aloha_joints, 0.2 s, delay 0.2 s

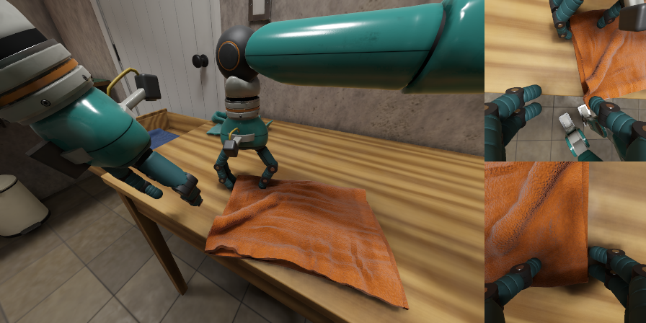R joints 74 20 -65 72 69 -92 -13, 469 -9 819, -6 -5 -100, 23 97 -6, 55, tips 0 -36 145, 12 35 146, -12 35 146. L joints 45 48 -43 133 54 -89 140, 364 97 894, 27 -28 -92, -47 -87 13, 54, tips 0 36 145, 12 -35 146, -12 -35 146. Torso joints 485. Base. Head 0 34. Camera 196 0 1060, 83 0 -56, 0 -100 0
[0.787, 0.838, -0.757, 2.324, 0.944, -1.561, 2.436, 0.43, 0.000, 0.036, 0.145, 0.012, -0.035, 0.146, -0.012, -0.035, 0.146, 1.287, 0.344, -1.133, 1.251, 1.210, -1.612, -0.231, 0.43, 0.000, -0.036, 0.145, 0.012, 0.035, 0.146, -0.012, 0.035, 0.146, 0.485, 0.000, 0.000, 0.000, 0.000, 0.601]

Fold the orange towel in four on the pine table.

[0.789, 0.838, -0.756, 2.325, 0.944, -1.562, 2.437, 0.43, 0.000, 0.036, 0.145, 0.012, -0.035, 0.146, -0.012, -0.036, 0.146, 1.285, 0.344, -1.135, 1.250, 1.209, -1.612, -0.232, 0.35, 0.000, -0.031, 0.146, 0.012, 0.030, 0.146, -0.012, 0.030, 0.146, 0.485, 0.000, 0.000, 0.000, 0.000, 0.600]
